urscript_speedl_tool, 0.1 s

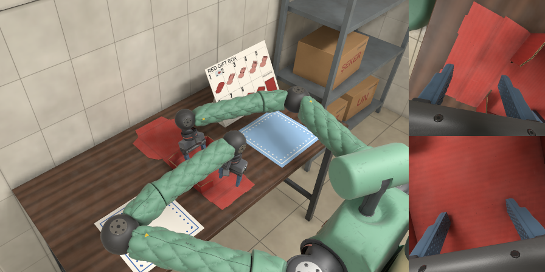R -33 1196 1141, 25 93 -27, -74 0 -67, 81. L 96 1130 979, -4 100 3, -85 -5 53, 65. Base. Camera 1214, 0 68 74, 100 0 0

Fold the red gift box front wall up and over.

speedl(in_tool([-0.004, 0.000, 0.002, 0.00, 0.00, 0.00]), a=5) # right
rq_move(68) # right
speedl(in_tool([-0.020, -0.044, 0.039, -0.05, -0.04, 0.56]), a=5) # left
rq_move(111) # left
set_base([0.000, 0.000, 0.00])
